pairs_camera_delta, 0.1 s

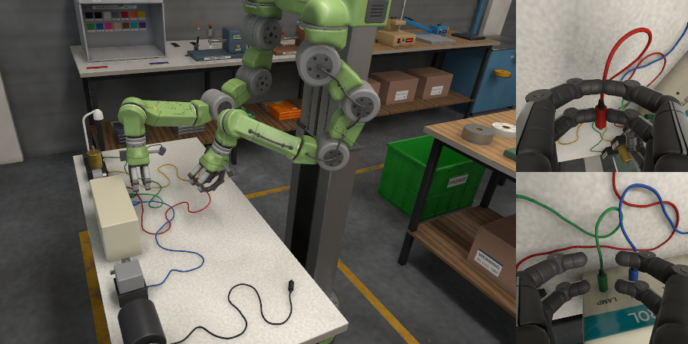R -384 55 1310, -1 94 35, 39 33 -86, 29, tips 18 -23 131, 18 22 131, -18 22 131, -18 -22 131. L -179 53 1287, -43 78 45, -64 9 -77, 0, tips 19 6 130, 18 -5 131, -18 -13 130, -18 11 130. Base. Camera 795, 5 -87 -50

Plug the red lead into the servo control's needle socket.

R: position x=+26 y=-24 z=+11 rotation rx=-3.5 ry=+5.3 rz=+7.5 grip=+3 thumb thumb_x=+0 thumb_y=-2 thumb_z=+0 index index_x=+0 index_y=+2 index_z=+0 middle middle_x=+0 middle_y=+2 middle_z=+0 ring ring_x=+0 ring_y=-2 ring_z=+0 | L: position x=-11 y=+13 z=-29 rotation rx=+4.8 ry=-12.9 rz=-6.2 thumb thumb_x=+0 thumb_y=-18 thumb_z=-14 index index_x=+0 index_y=+28 index_z=-25 middle middle_x=+0 middle_y=+27 middle_z=-20 ring ring_x=+0 ring_y=-26 ring_z=-20 | base forward=+0 left=+0 turn_left=+0.0
